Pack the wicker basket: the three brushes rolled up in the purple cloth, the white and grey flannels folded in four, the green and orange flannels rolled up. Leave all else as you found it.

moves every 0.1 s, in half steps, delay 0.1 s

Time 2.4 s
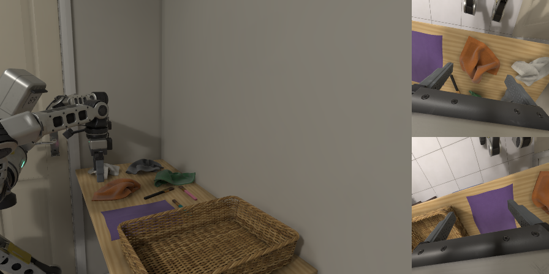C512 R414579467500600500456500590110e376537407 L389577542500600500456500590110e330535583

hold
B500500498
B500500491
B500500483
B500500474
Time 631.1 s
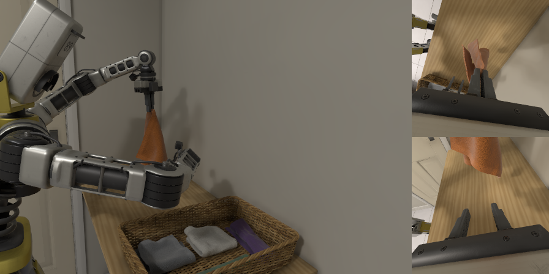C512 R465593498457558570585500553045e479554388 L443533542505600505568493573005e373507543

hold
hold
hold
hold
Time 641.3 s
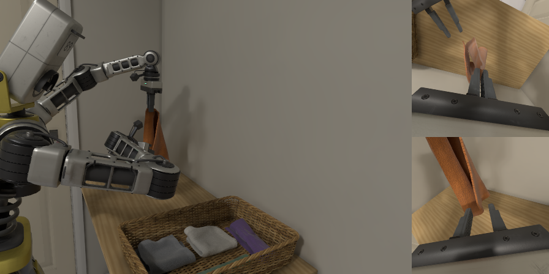C512 R445572517529539587595500468034e474560413 L443533542495600506441493580005e377501537

R501500503
hold
hold
hold
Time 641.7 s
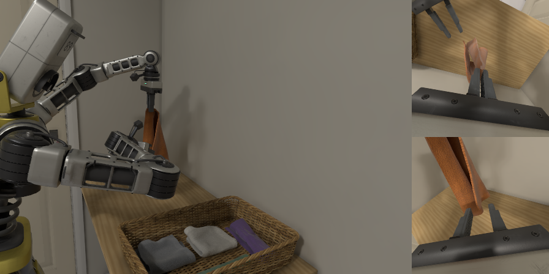C512 R446572517529539587595500468034e474560413 L443533542495600506441493580005e377501537

hold
hold
hold
hold
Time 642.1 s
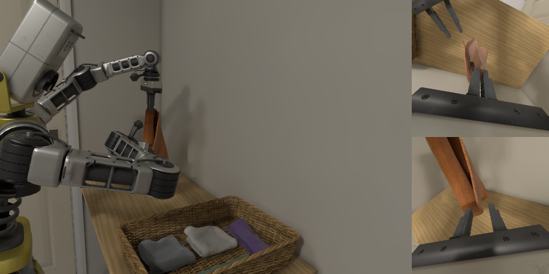C512 R445572517529539587595500468034e474560413 L443533542495600506441493580005e377501537

hold
hold
hold
hold
hold
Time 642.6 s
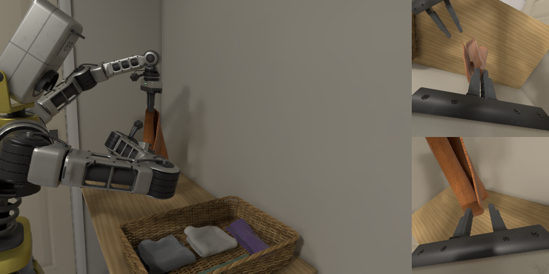C512 R445572517529539587595500468034e474560413 L443533542495600506441493580005e377501537

hold
R505506512500500500492
R508512523
R508514527e497496514
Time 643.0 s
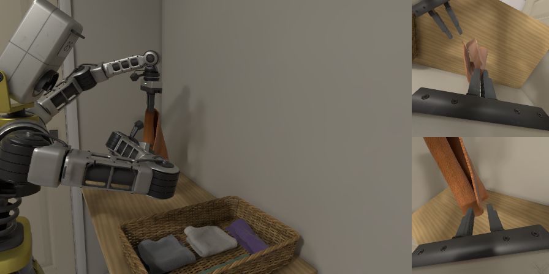C512 R446573519529539587595500468026e474560414 L443533542495600506441493580005e377501537

R508512527e497496514
R508510527
R508512527
R508512527
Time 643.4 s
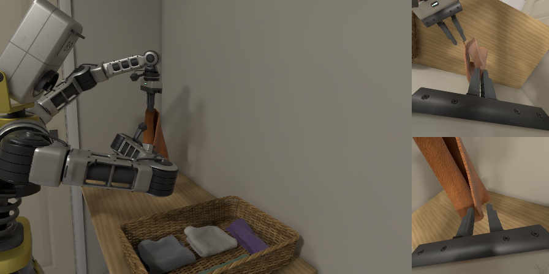C512 R448575525529539587595500468026e473560417 L443533542495600506441493580005e377501537

R508512527
R508512527
R507512524
R506508515e498496508
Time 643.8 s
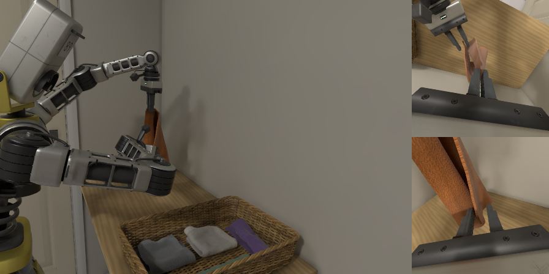C512 R450578531529539587595500468026e471561421 L443533542495600506441493580005e377501537

hold
hold
R500500500500500500474
R500500500
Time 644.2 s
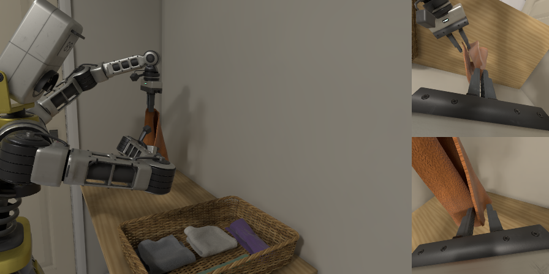C512 R450579532529539587595500468026e471561422 L443533542495600506441493580005e377501537

hold
hold
hold
hold
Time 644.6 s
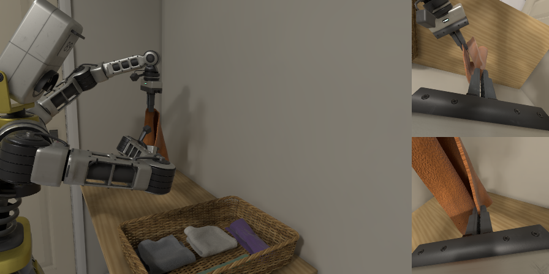C512 R450579532529539587595500468003e471561422 L443533542495600506441493580005e377501537

hold
hold
hold
hold
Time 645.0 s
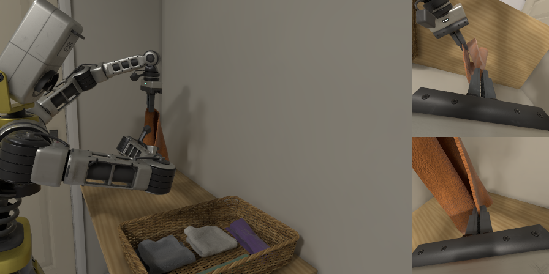C512 R450579532529539587595500468003e471561422 L443533542495600506441493580005e377501537

hold
hold
hold
hold
